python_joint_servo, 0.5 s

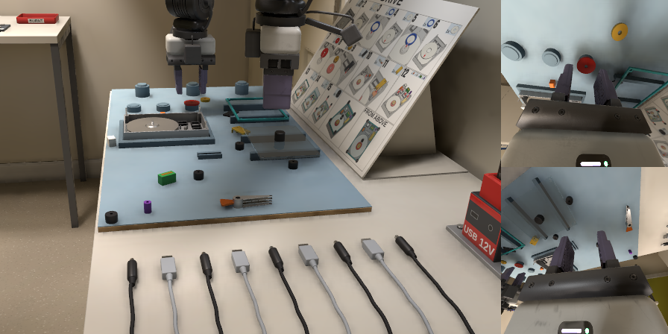R joints -10 25 -54 109 6 -82 57, 175 -108 136, 0 0 -100, 0 -100 0, 41. L joints 22 36 -126 100 -2 -59 -137, 9 209 60, 0 0 -100, 97 23 0, 37. Torso joints 672. Base. Camera 144 -859 347, 0 92 -40, 100 2 3
right.servo_j([-0.177, 0.443, -0.936, 1.900, 0.109, -1.437, 0.989])
right.gripper.move(0.041)
left.servo_j([0.378, 0.633, -2.206, 1.746, -0.029, -1.023, -2.396])
left.gripper.move(0.037)
torso.move(0.672)
base.move(0.000, 0.000, 0.000)

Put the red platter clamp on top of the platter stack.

left.servo_j([0.375, 0.628, -2.205, 1.715, -0.030, -1.000, -2.394])
